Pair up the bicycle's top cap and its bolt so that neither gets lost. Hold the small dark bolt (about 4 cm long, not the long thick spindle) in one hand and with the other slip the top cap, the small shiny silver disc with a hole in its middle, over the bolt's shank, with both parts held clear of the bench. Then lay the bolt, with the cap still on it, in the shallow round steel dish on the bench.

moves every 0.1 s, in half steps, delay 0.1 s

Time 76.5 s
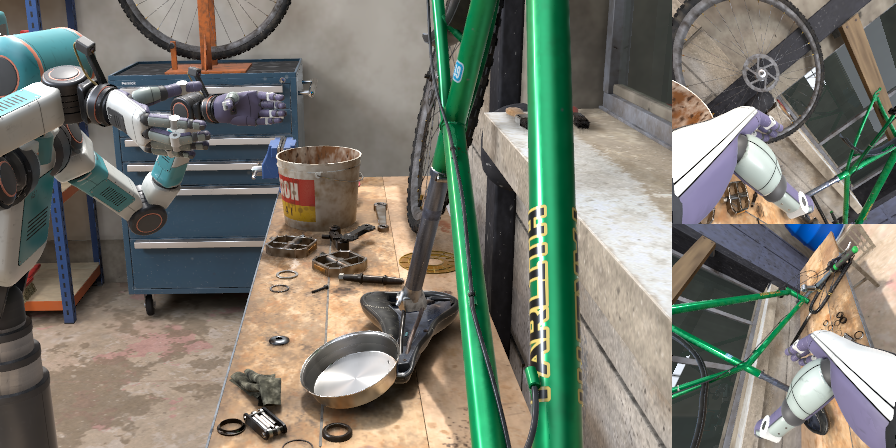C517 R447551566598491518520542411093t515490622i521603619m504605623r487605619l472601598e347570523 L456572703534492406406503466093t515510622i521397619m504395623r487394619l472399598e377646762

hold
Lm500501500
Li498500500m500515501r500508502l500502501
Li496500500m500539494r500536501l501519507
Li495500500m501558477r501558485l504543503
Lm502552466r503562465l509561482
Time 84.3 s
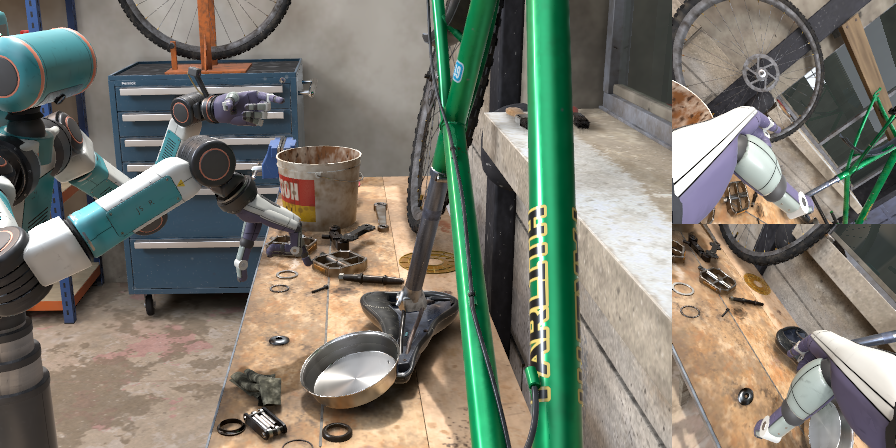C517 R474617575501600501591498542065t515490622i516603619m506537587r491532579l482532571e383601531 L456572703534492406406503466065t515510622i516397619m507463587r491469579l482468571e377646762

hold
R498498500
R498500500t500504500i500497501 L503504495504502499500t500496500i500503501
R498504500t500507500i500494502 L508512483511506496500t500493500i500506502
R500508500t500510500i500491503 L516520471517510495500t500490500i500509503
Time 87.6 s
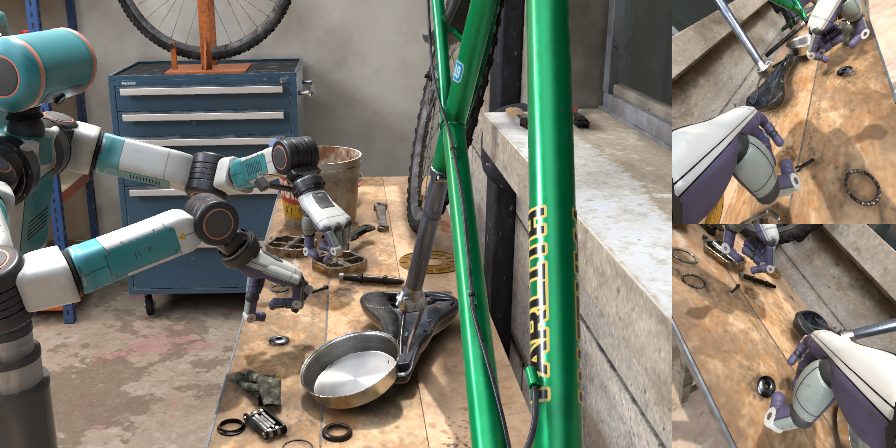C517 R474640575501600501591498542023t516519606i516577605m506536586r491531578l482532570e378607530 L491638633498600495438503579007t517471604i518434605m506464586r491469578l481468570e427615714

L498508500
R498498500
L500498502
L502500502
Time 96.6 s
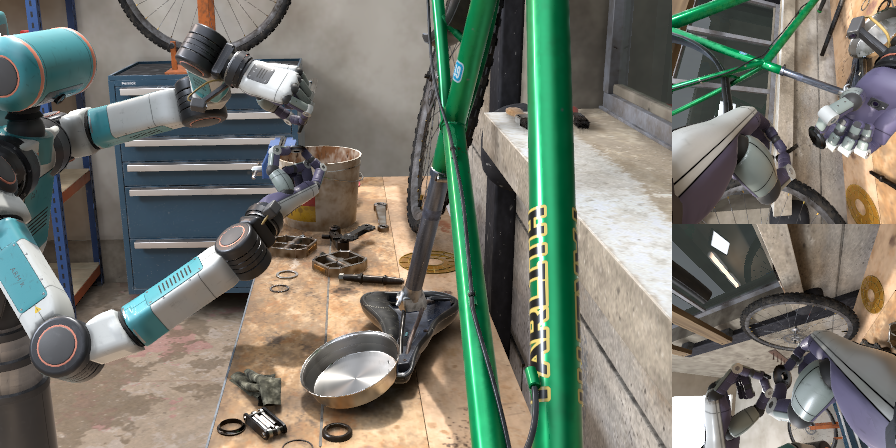C517 R480576614494416554582526550006t518529604i518566605m507532573r492528567l483531559e391646562 L486567619561572534435521573000t518461603i520448603m507467573r492471566l483469559e428568695

R495498505
R499500504502500502500
R500498502
Rt499503499r500501498 L500498500
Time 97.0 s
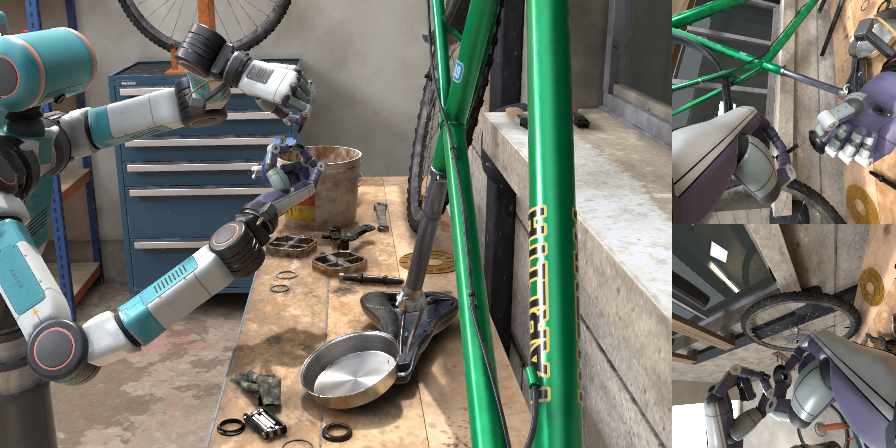C517 R480576615497414551581528551006t518529604i518566605m507532573r492528567l483531559e389648563 L486567619561572534435521573000t518461603i520448603m507467573r492471566l483469559e428568695

hold
hold
hold
hold
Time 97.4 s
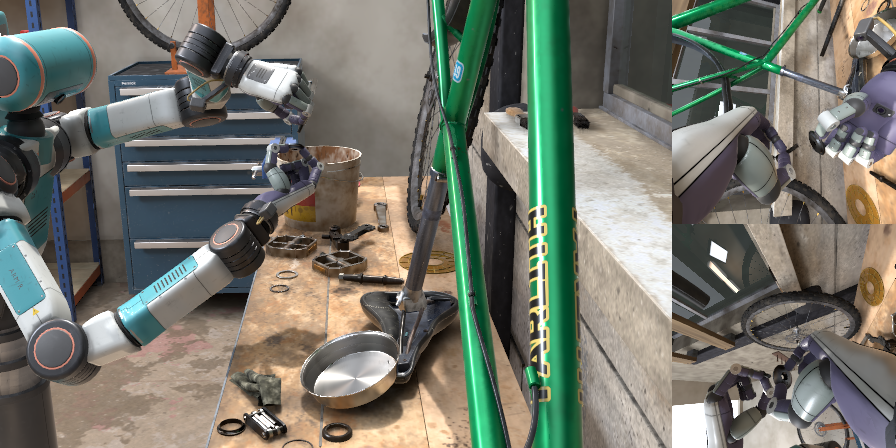C517 R480576615497414551582528551006t518529604i518566605m507532573r492529566l483531558e389648562 L486567619561572534435521573000t518461603i520448603m507467573r492471566l483469559e428568695

hold
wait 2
R507490497 L498500500501498496500
R511484494 L498498500503498495500
R507484497
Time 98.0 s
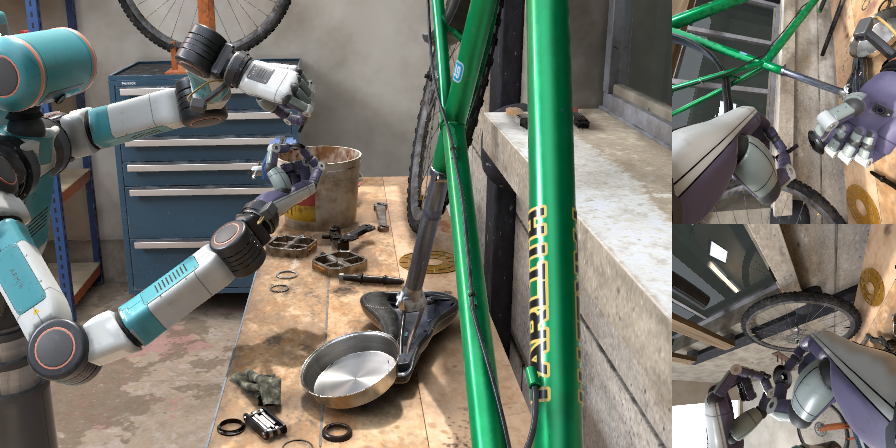C517 R481575615497414551581528551006t518529604i518566605m507532573r492529566l483531558e390647562 L486567619561571534434522572000t518461603i520448603m507467573r492471566l483469559e428568695

R502488502 L498498500
R501490504 L498500500500500500500
R500490502 L498500500
R500492502
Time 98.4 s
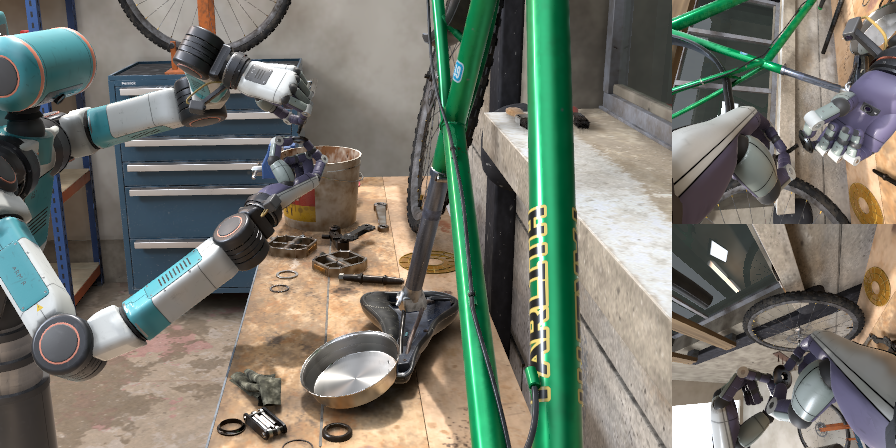C517 R482572615497414551582527551006t518529604i518566605m507532573r492529566l483531558e392645562 L486567619562570535434522572000t518461603i520448603m507467573r492471566l483469559e428568695

R498494502
R497496504
R500496502
R500496502
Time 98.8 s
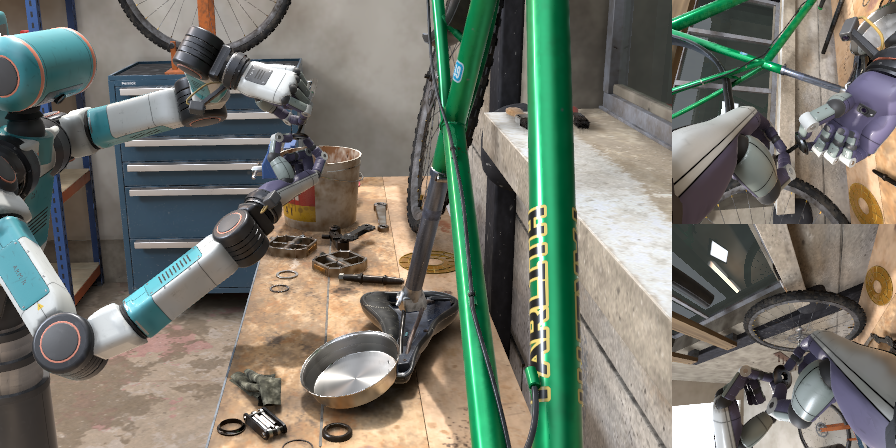C517 R482571615497414551582528551006t518529604i518566605m507532573r492529566l483531558e392645562 L486567619562570535434522572000t518461603i520448603m507467573r492471566l483469559e428568695

R499496504
R498496502
R498496502
R498496500 L498498500503498495500
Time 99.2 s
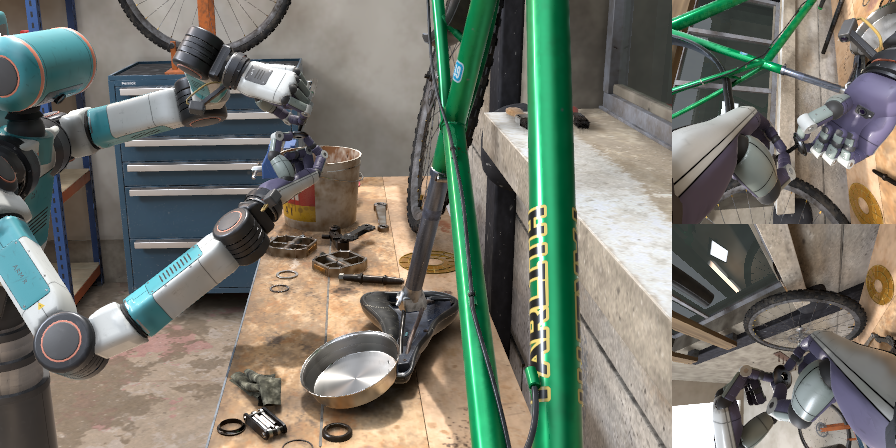C517 R482570616497414551582528551006t518529604i518566605m507532573r492529566l483531558e392644562 L486567619562570535434522572000t518461603i520448603m507467573r492471566l483469559e428568695

L496498497506496491500e495480497
R498496502e501496496 L495496497509494486500e490468498
R498496502e503500495 L494496499509492484500e488464498
R502500502 L498502500511492484500e489468494
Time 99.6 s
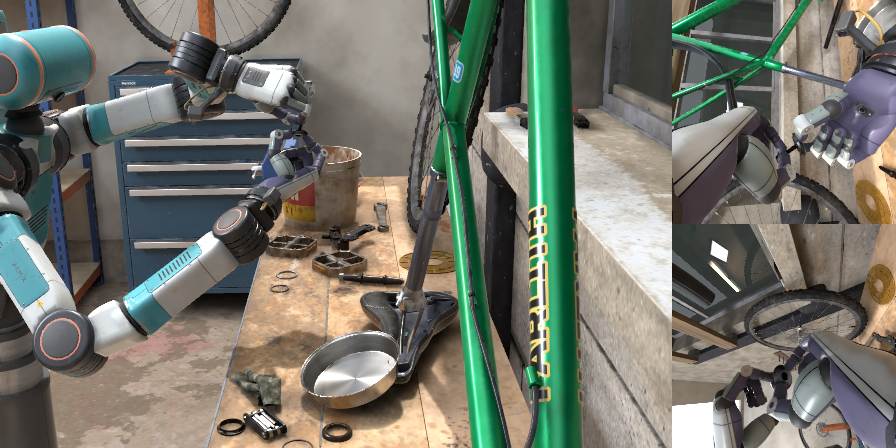C517 R481570616497414551582527551006t518529604i518566605m507532573r492529566l483531558e392644562 L485566619566564540434523571000t518461604i520448603m507467573r492471566l483469559e427564695

R500494502 L495496497511492484500e486464491
L492496498506496489500
hold
hold
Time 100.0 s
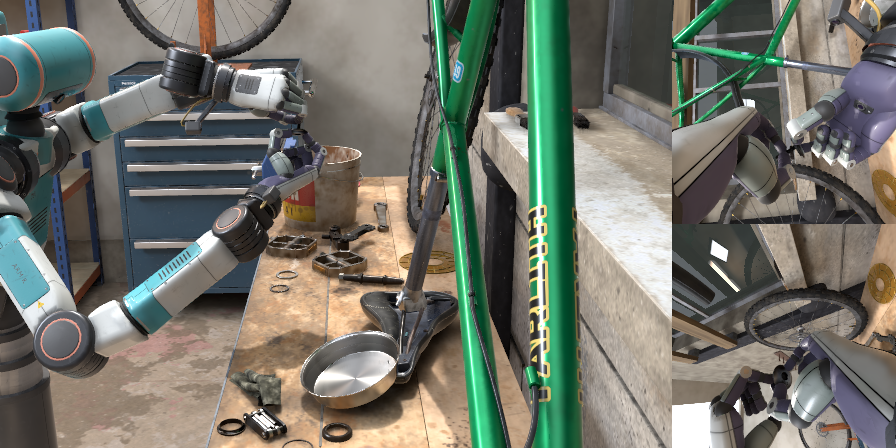C517 R481569616497414551582527551006t518529604i518566605m507532573r492529566l483531558e393644561 L484566618570553548433525570000t518461604i520448603m507467573r492471566l483469559e425558694

hold
hold
R498498500 L498498500
R500496500 L500498500503498496500
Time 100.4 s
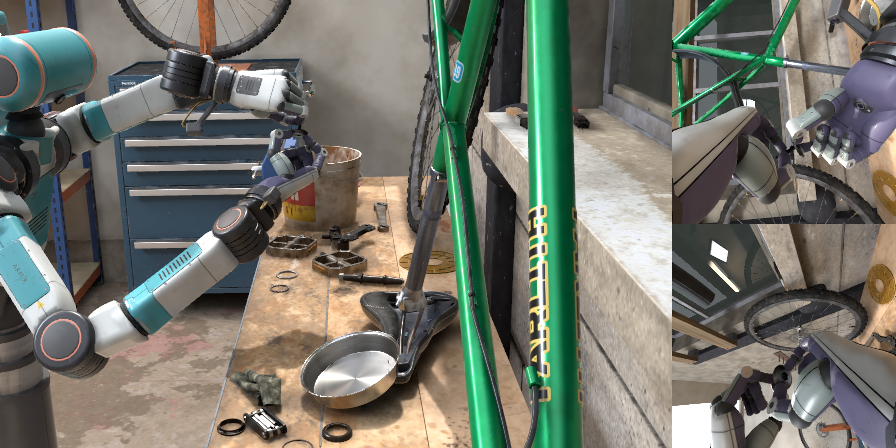C517 R481570616497414551582528551006t518529604i518566605m507532573r492529566l483531558e392644561 L485566618570554547433525570000t518461604i520448603m507467573r492471566l483469559e425558694

R502496502 L500498502506494491500
R499494504 L496498501508494489500
R499492506 L496498499508496489500
R499490504 L498498498506496493500
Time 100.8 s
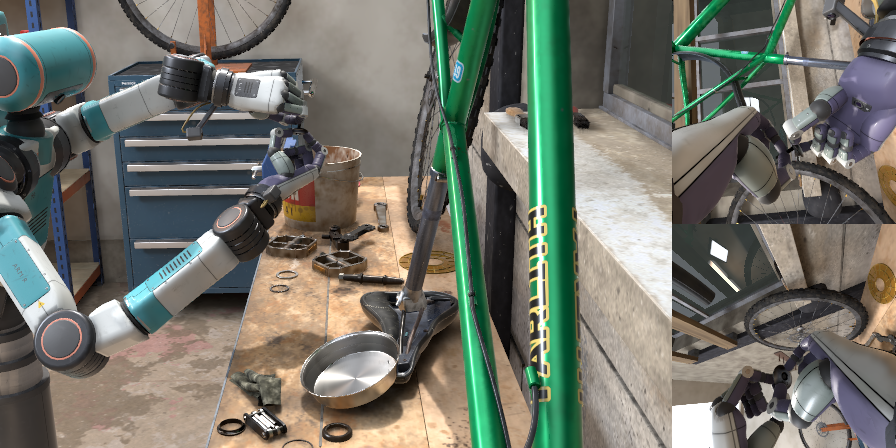C517 R482569616497414551581528551006t518529604i518566605m507532573r492529566l483531558e393643561 L484566619571548552432526569000t518461604i520448603m507467573r492471566l483469559e424558692

R498492502 L498498498503498496500
R498494502
R498496502 L498500500500500498500
R498498500 L498500500t500498499i500502498r500500499
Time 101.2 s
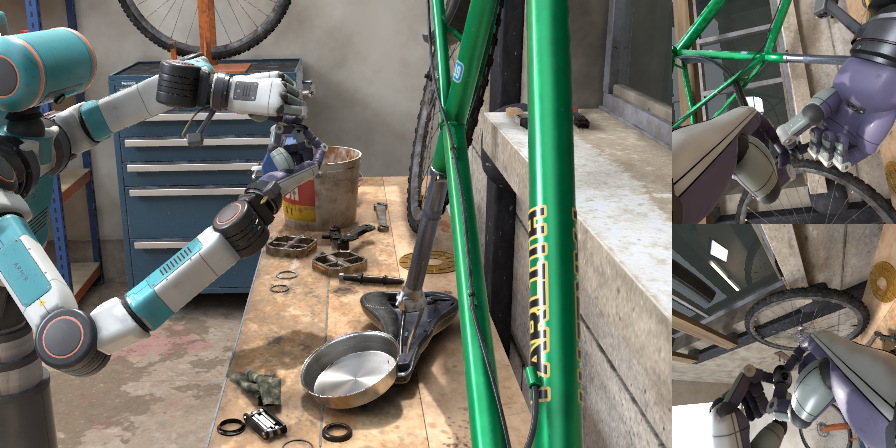C517 R482568617497414551581528551006t518529604i518566605m507532573r492529566l483531558e394643561 L484566618572544554432526569000t518461604i520448603m507467573r492471566l483469559e424557691

Lt500499500i500499500r500500499l501500500
Lt500501500r499500500l499500500
Rt501504498 Lr499500500l500500501
Lt500502501i500499501r500500499l500500501
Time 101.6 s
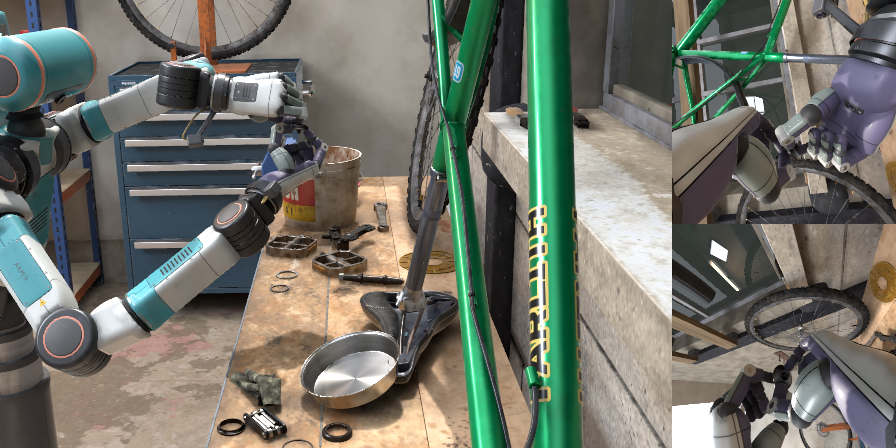C517 R482568617497414551581528551006t518529604i518566605m507532573r492529566l483531558e394643561 L484566618572544554432527568000t518461604i520447602m507467573r492471566l483470558e424557691

R500498500 L500498500t500504500i499496501m500499503r500500503l501500502
R498498498 Lt500507501i498491502m500499506l500500505
L498498500t500507500i498491501m500498507r500499506l500499505
Lt500504500i499494501m500498506r500498506
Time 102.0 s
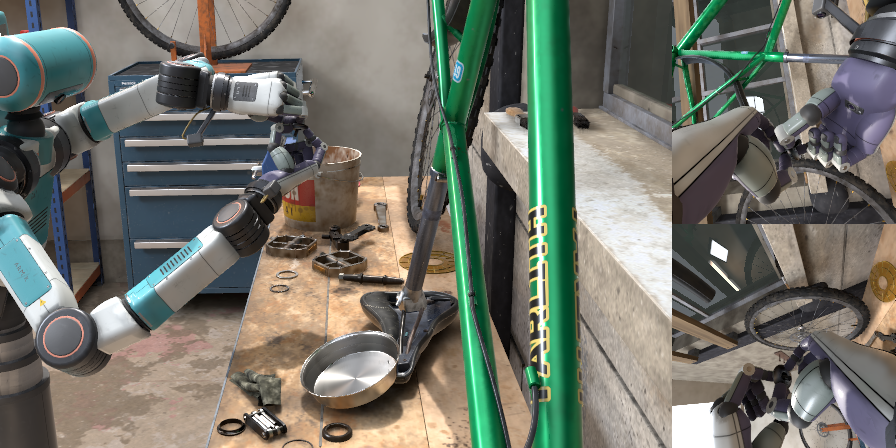C517 R482567617497414551582528551005t518529604i518566605m507532573r492529566l483531558e394642561 L484566619572544554432527568000t518465604i519443604m507467575r492471569l482470560e424557691

Lt500501500m500497505r500498506l501500505
Lt500499500m500499503r499498505l500499506
R500500502 Lm499499503l500499506
Lt500499500
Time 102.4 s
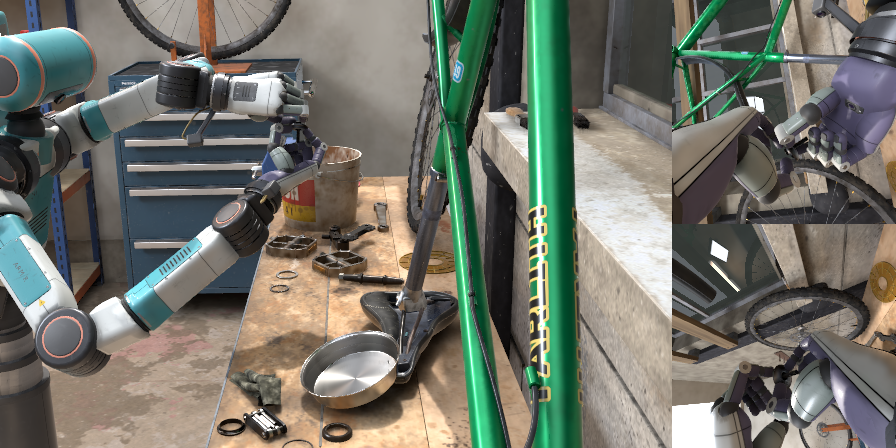C517 R482567617497414551582528551005t518529604i518566605m507532573r492529566l483531558e393642561 L484566618572544554432527569003t518469604i518437605m507464582r492469576l482469567e424557691

Lm500499502r500500501
Lm500499502
R498502498 L499492504t500502500i500498501
R500512492 L500482510m500500502
R501518474494504499500 L493472525i500498500
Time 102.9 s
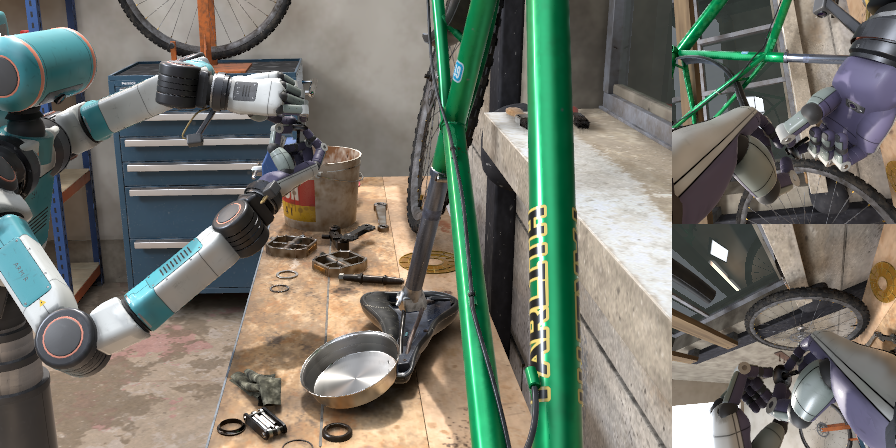C517 R482568617497414551582528551005t518529604i518566605m507532573r492529566l483531558e393643561 L484565619572544554432527568003t518468604i518437605m506463585r491468579l482468570e424557691

R505520448484512497500 L483468545
R504516429478520496500 L469472563e497478567
R504512421475522495500 L458484577e496482579
R506512420473522494500 L454494586e495490585
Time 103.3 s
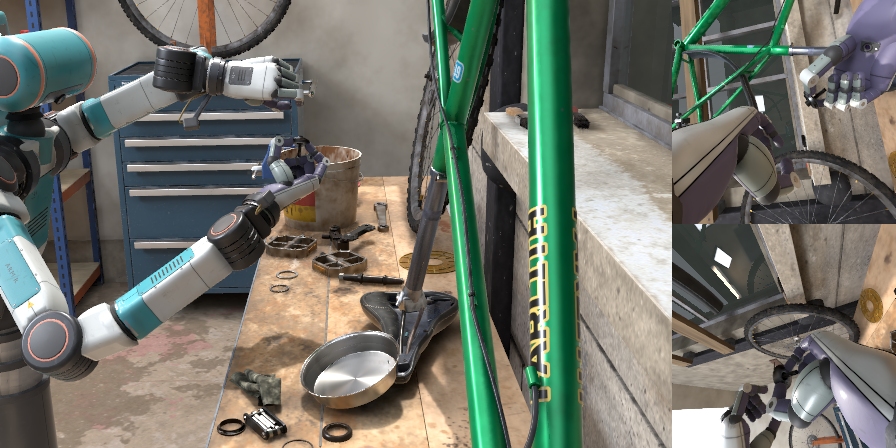C517 R483572606500420559586530541005t518529604i518566605m507532573r492529566l483531558e389641555 L481559628572543554433527569006t518470604i518435605m506464586r491468579l482468570e423554700

R508512422473524494500 L455498589e493498584
R507512424475524495500 L460496577e489496575
R508510422475524495500 L468496555e490496551
R508516422475524495500 L481498531
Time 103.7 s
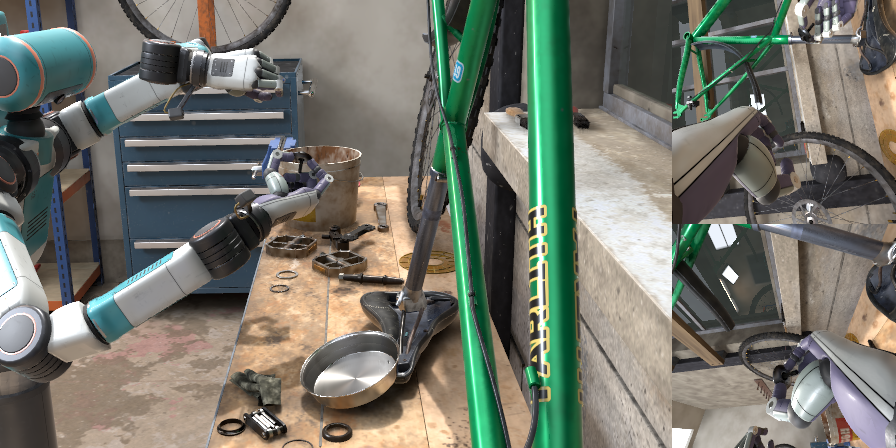C517 R485576589509433574593533518005t518529604i518566605m507532573r492529566l483531558e382635545 L471559646572543554433527569006t518470604i518435605m506464586r491468579l482468570e422552719

R510520422475524495500
R511522427475522495500 L498500502
R510524429473522494500 L498498498
R514530431473524494500
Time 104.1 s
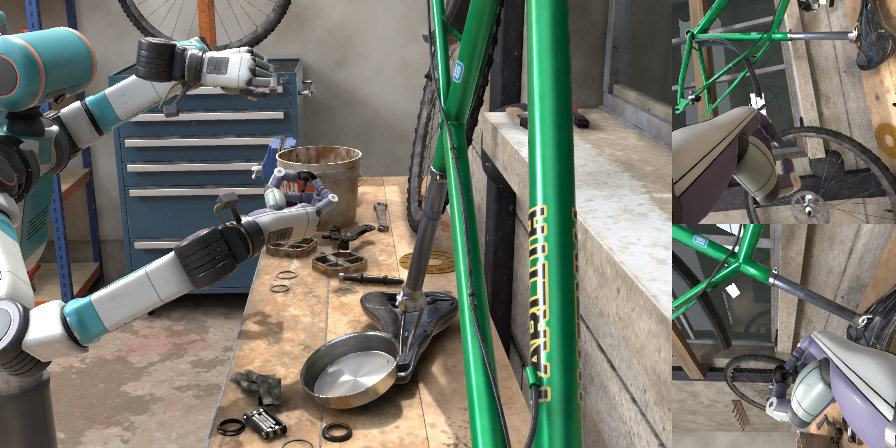C517 R487581573521448583595531495005t518529604i518566605m507532573r492529566l483531558e378631540 L469558650572544554432527569006t518470604i518435605m506464586r491468579l482468570e421552723

R516534434475524495500
R519538438475524495500e491494492
R520540441475524495500e495496495
R522542443475524495500e498500500
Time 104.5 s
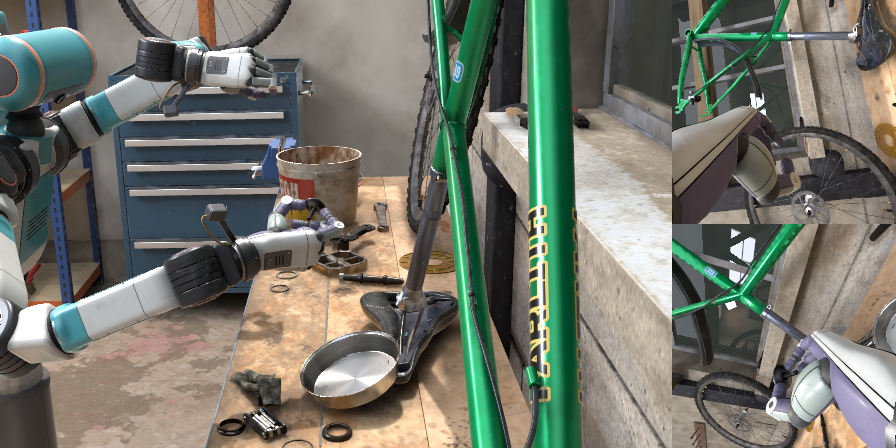C517 R491589558535465587593523472005t518529604i518566605m507532573r492529566l483531558e376629538 L469558650572544554432527568006t518470604i518435605m506464586r491468579l482468570e421552722

R522544443475524495500
R520544443473524494500
R519542445473524494500 L498498502
R523544446475524495500
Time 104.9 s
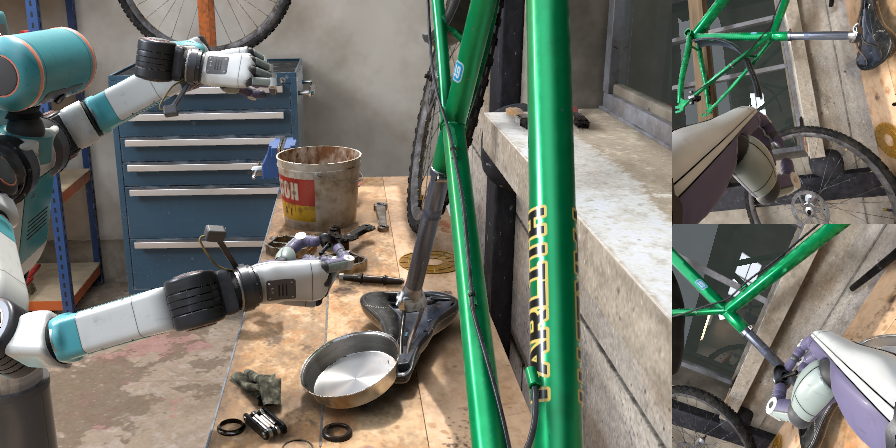C517 R497600545549481585587512452005t518529604i518566605m507532573r492529566l483531558e376630539 L469558650572544554432527568006t518470604i518435605m506464586r491468579l482468570e421552722

R523546448475524495500
R519550457475524495500
R518556471475524495500
R518560491475522495500
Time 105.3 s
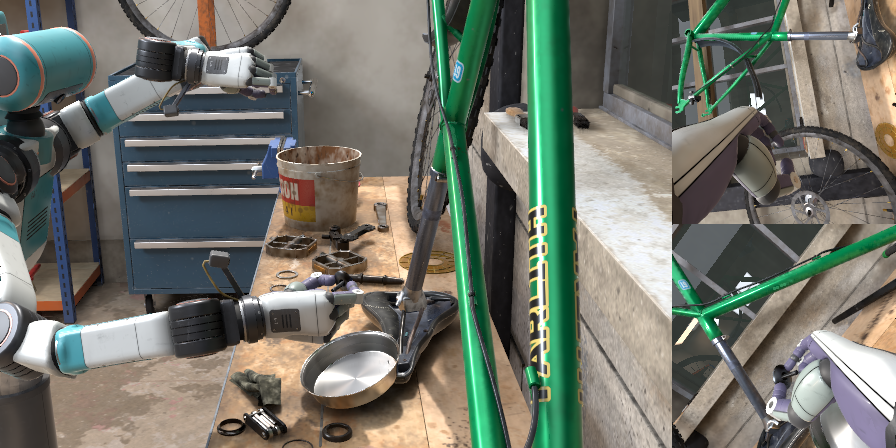C517 R502611534563495577577497436005t518529604i518566605m507532573r492529566l483531558e379633542 L469558650572544554432527569006t518470604i518435605m506464586r491468579l482468570e421552722

R515558505476520495500
R514548513482518496500
R510536512486514497500
R505522507492508498500
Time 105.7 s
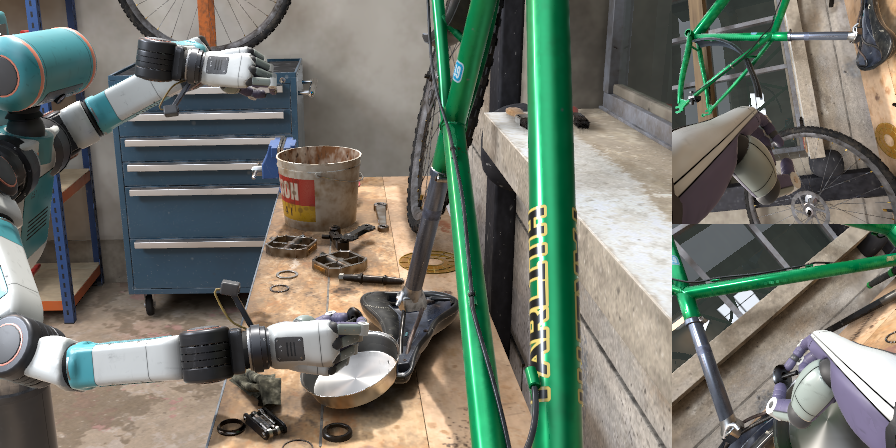C517 R506624533575505566566483427005t518529604i518566605m507532573r492529566l483531558e379640547 L469558650572544554432527569006t518470604i518435605m506464586r491468579l482468570e421552722

hold
R500500500
hold
hold
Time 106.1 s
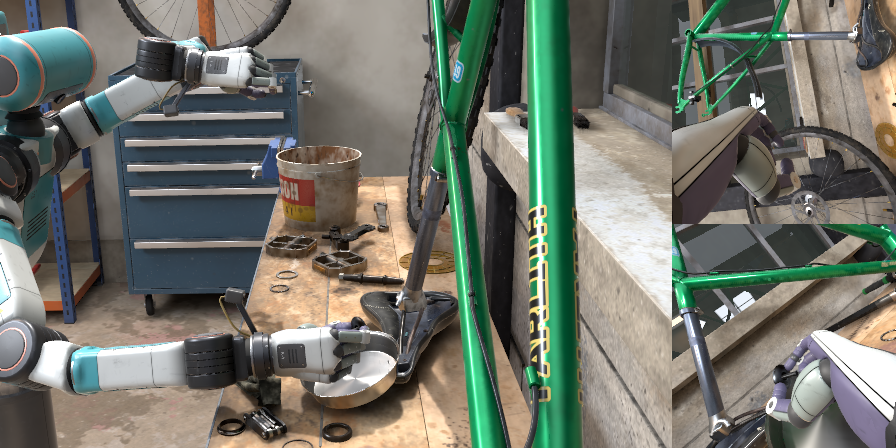C517 R507627534577507564563480425005t518529604i518566605m507532573r492529566l483531558e379642549 L469558650572544554432527568006t518470604i518435605m506464586r491468579l482468570e421552723

hold
R504512503492500509500e494484480
R507524506484500517500e492468468
R507526506484500519500e493460466
R505522503483500521500e495454464
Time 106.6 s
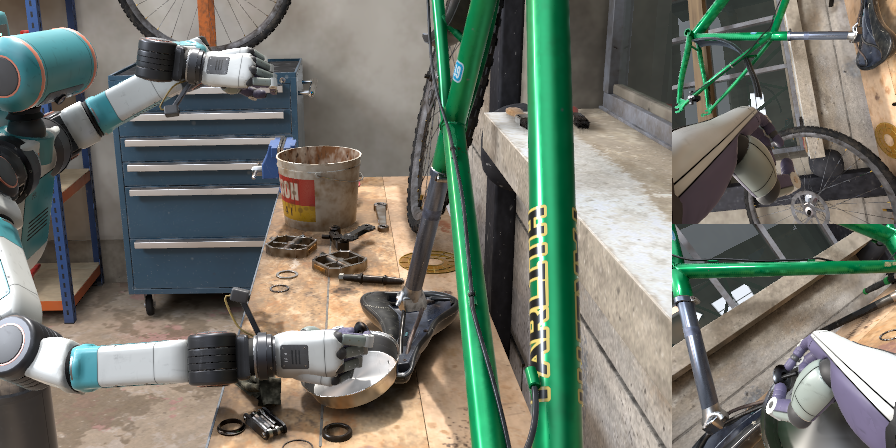C517 R508631534576516563565479427005t518529604i518566605m507532573r492529566l483531558e379639546 L469558650572544554432527568006t518470604i518435605m506464586r491468579l482468570e421552723

R507524504481500523500e499450465 L500500500
R509526506481500525500 L502500502
R507520506481500525500 L500498502
R505516503481500523500
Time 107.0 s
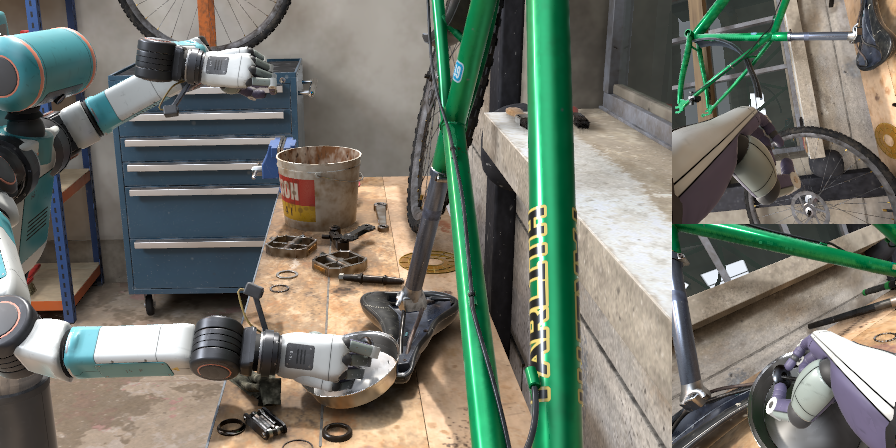C517 R510637535572536559568481429005t518529604i518566605m507532573r492529566l483531558e378628539 L469558650572544554432527568006t518470604i518435605m506464586r491468579l482468570e421552722

R504512501484500517500
R502504500489500512500
R498500498t499504498
hold
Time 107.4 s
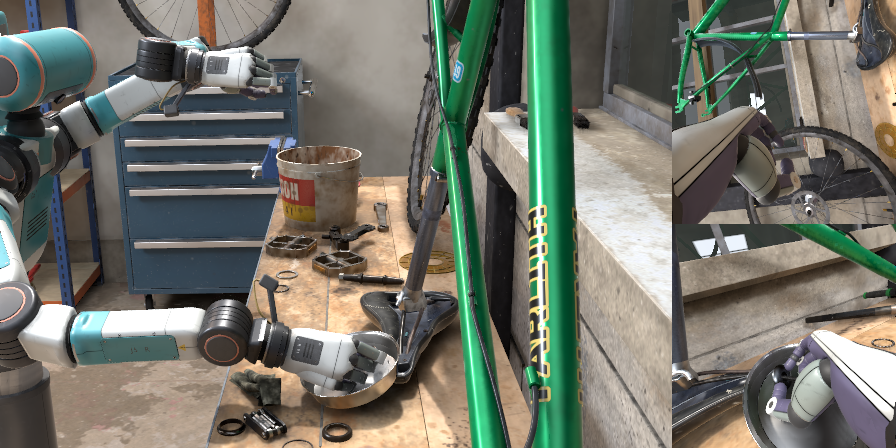C517 R511640535566552554571482431005t518529604i518566605m507532573r492529566l483531558e380624537 L469558650572544554432527568006t518470604i518435605m506464586r491468579l482468570e421552722

hold
R500498502
hold
hold
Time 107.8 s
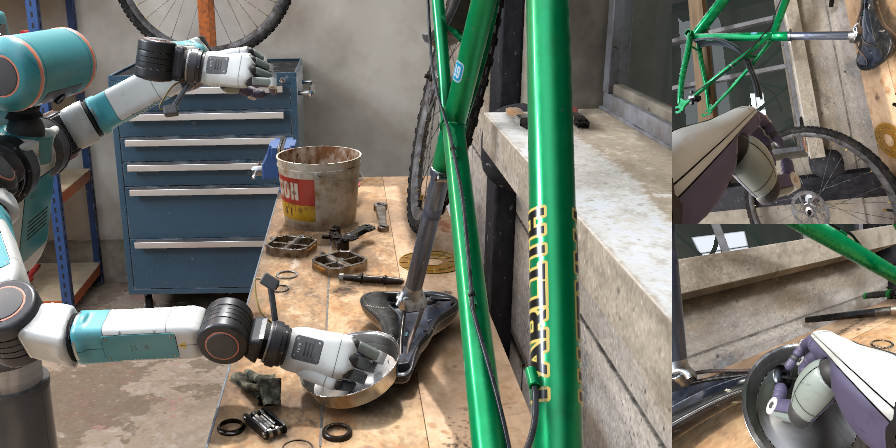C517 R510640535566553554571482432005t518529604i518566605m507532573r492529566l483531558e380624537 L469558650572544554432527568006t518470604i518435605m506464586r491468579l482468570e421552722

hold
hold
hold
hold
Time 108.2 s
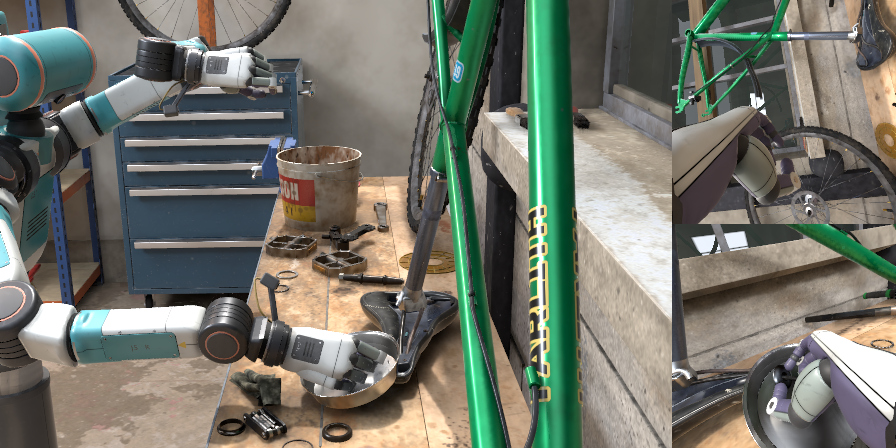C517 R510640535566553554571482432005t518529604i518566605m507532573r492529566l483531558e380624537 L469558650572544554432527568006t518470604i518435605m506464586r491468579l482468570e421552722

hold
Rt500503498i501497499
Rt500501500i500499500r500500499
Rt500499500i500501500r500500501
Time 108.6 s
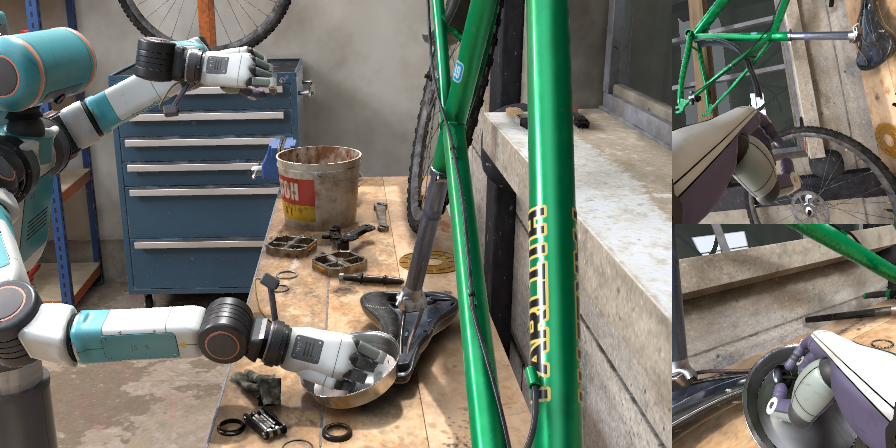C517 R510640535566553554571482432005t518529604i518566605m507532573r492529566l483531558e380624537 L469558650572544554432527568006t518470604i518435605m506464586r491468579l482468570e421552722

Rr499500500
Rt500498500i500501500r500500499
Ri500501500r500500499
R500498502t499496500i499504500
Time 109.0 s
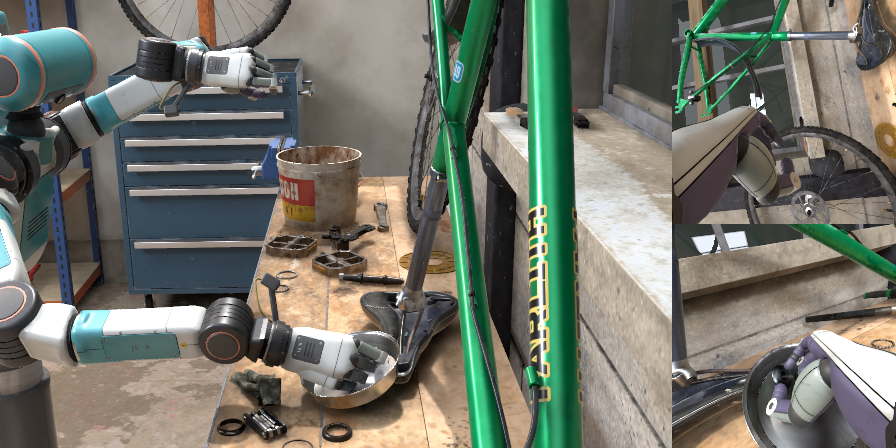C517 R511640536565553554571482432007t518528604i518567605m507532573r492529566l483531559e381624537 L469558650572544554432527568006t518470604i518435605m506464586r491468579l482468570e421552723

Rt499494500i499507500m500501505r500500503l500500503 L500500500
R498500498m500502508r500500505l500500506 L500500498
Rm500502510r499500506l500500505
R498496500t500499500m500503508r499500505l500500506
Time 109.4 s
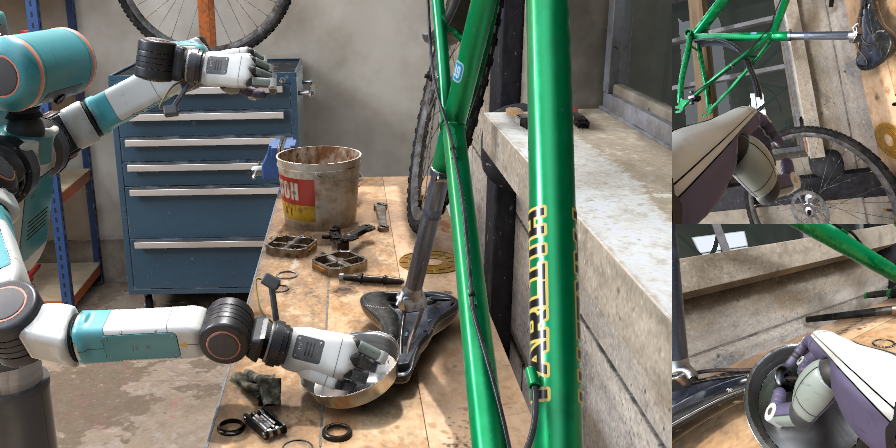C517 R511640536566553554571482431016t517522604i517573605m507533577r492529569l483531561e381624537 L469558650572544554432527568006t518470604i518435605m506464586r491468579l482468570e421552722

R496492499t499497501i499504500m500502506r499501503l500502507
R493484496r500501503
R487470493r500501502l500502504
R480454490r500501502
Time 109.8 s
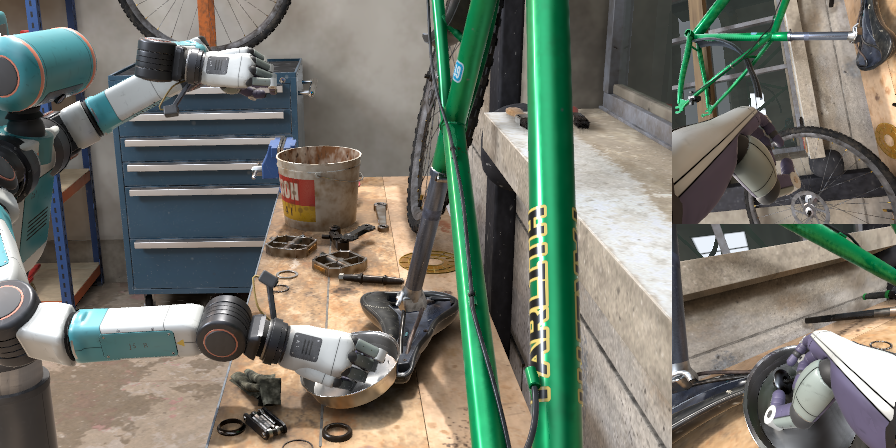C517 R510639535566553554571482431021t516520605i516577605m507536586r491530575l482531568e380623536 L469558650572544554432527569006t518470604i518435605m506464586r491468579l482468570e421552722

R467434489
R458420496t500499500r500501501l500500502
R449424518
R445434542
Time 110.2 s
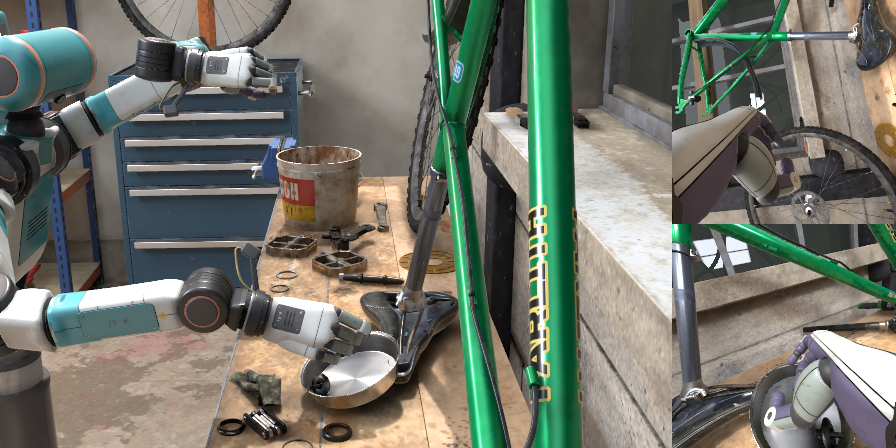C517 R503626533566553554570482431023t516519606i516578605m507536586r492531578l482532570e373617531 L469558650572544554432527568006t518470604i518435605m506464586r491468579l482468570e421552722

R446448552
R451456551
R461468541e469462483
R474478529
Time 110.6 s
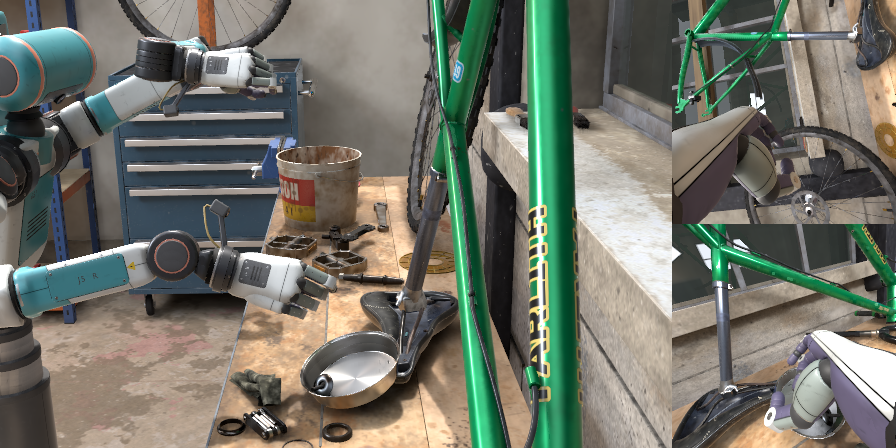C517 R492613543566553554570482431023t516518606i516578605m507536586r492532578l482532571e362609525 L469558650572544554432527568006t518470604i518435605m506464586r491468579l482468570e421552722

R487488516
hold
hold
hold
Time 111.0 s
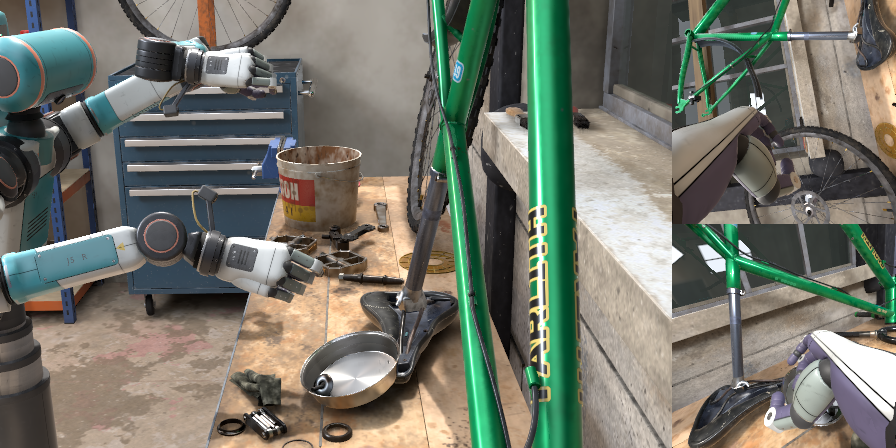C517 R488610547566553554571482431023t516518606i516578605m507536586r492532578l482532571e359605524 L469558650572544554432527568006t518470604i518435605m506464586r491468579l482468570e421552722

hold
R498498500
R496496497 L498498502
R498498498
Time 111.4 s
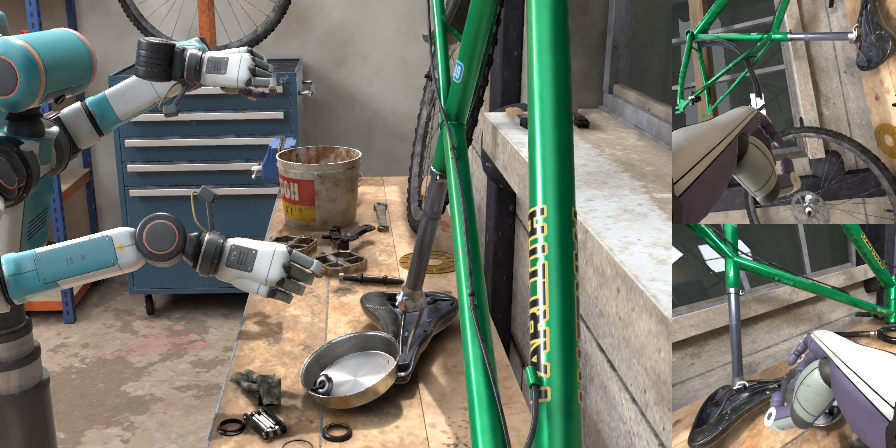C517 R488610546566553554570482431023t516518606i516578605m507536586r492532578l482532571e359605524 L469558649572544554432527569006t518470604i518435605m506464586r491468579l482468570e421552722

R500500500
hold
R500498502
hold
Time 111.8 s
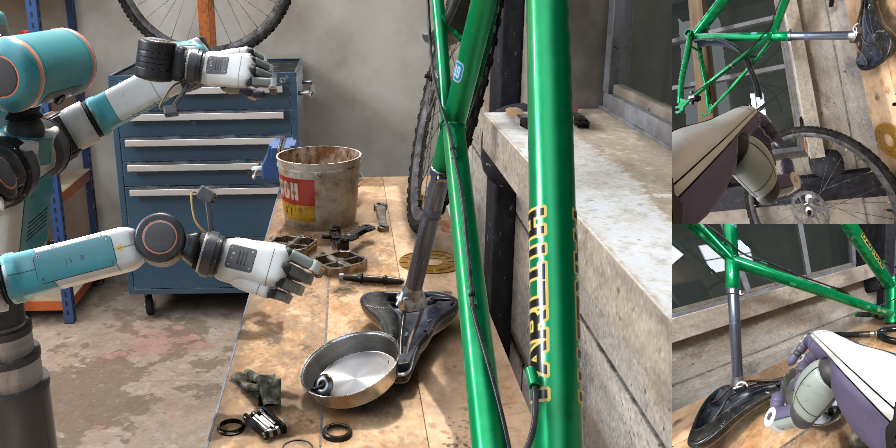C517 R488610546566553554571482432023t516518606i516578605m507536586r492532578l482532571e359604524 L469558650572544554432527568006t518470604i518435605m506464586r491468579l482468570e421553722

hold
R498498498
hold
hold
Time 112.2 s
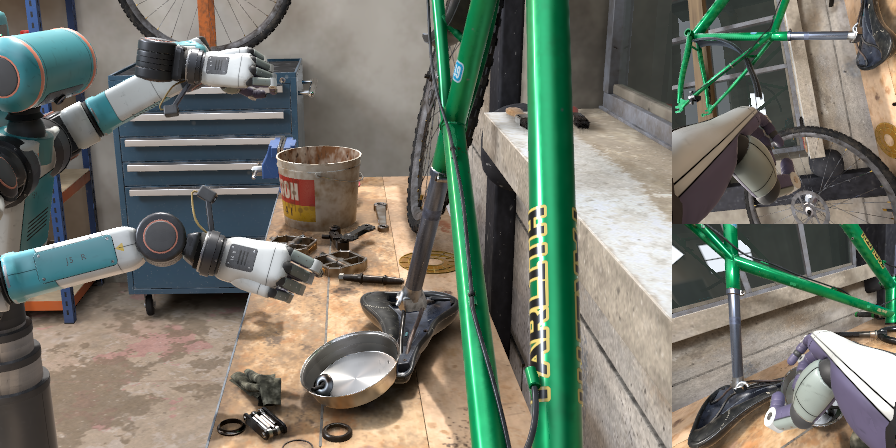C517 R488610546566553554571482432023t516518606i516578605m507536586r492532578l482532571e359604524 L469558650572544554432527568006t518470604i518435605m506464586r491468579l482468570e421553722

hold
hold
hold
hold
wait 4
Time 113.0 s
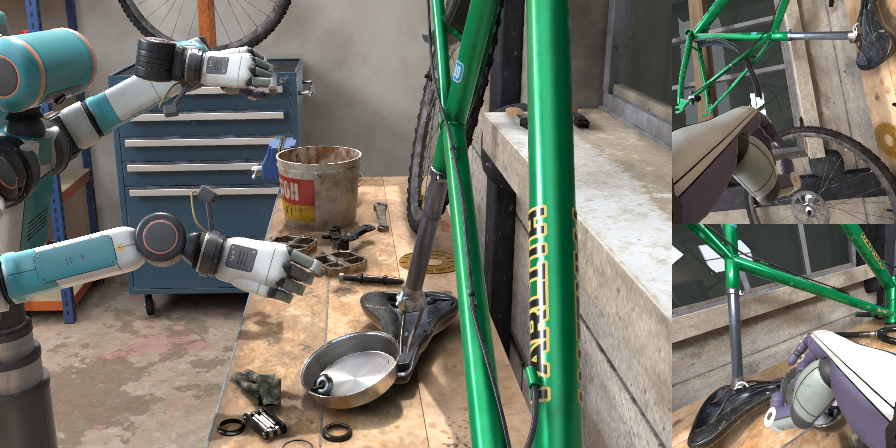C517 R488610546566553554571482432023t516518606i516578605m507536586r492532578l482532571e359604524 L469558650572544554432527568006t518470604i518435605m506464586r491468579l482468570e421553722

hold
hold
hold
R498500500
hold
hold
R500500500
done
